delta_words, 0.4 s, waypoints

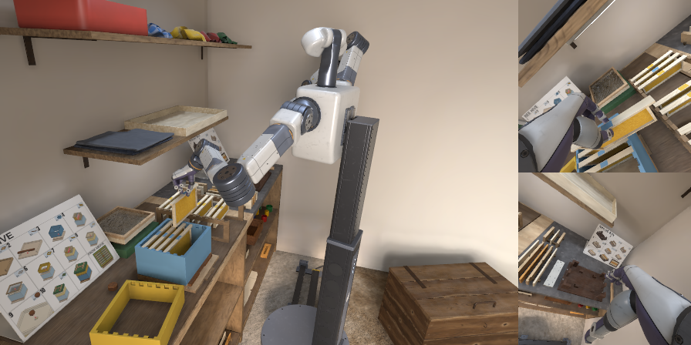R 188 373 1833, 0 100 0, -86 0 51, 96, tips 15 -12 123, 21 106 124, 4 106 125, -13 107 122, -28 104 102. L -271 548 1154, 0 100 0, 96 0 -27, 2, tips 15 -35 125, 16 -59 126, 6 -45 65, -10 -43 57, -22 -41 52. Base. Camera 835, 2 36 93, 100 -5 0

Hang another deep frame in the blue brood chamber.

R right 0 tipaway 0 L right 24 down 9 near 125 tipaway 0 close 2t501490497i502509497m500500500r500500500l500500500 B500500500
